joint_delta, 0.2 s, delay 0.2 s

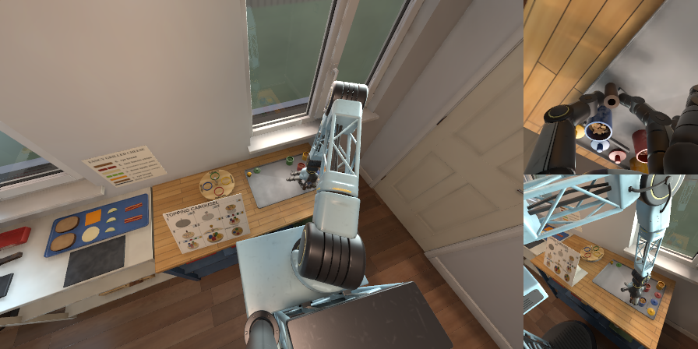R joints 28 72 1 102 -7 7 -66, 579 -270 57, 0 -1 -100, 70 71 -1, 21, tips 0 -22 176, 30 125 157, 0 22 178, -30 121 161. Torso joints 829. Base. Camera 9 186 1169, 54 -13 -83, -24 -97 0

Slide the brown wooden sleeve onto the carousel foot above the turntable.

R500500500500500500500483t500507497i500491507m500488496r500494505 B500500500
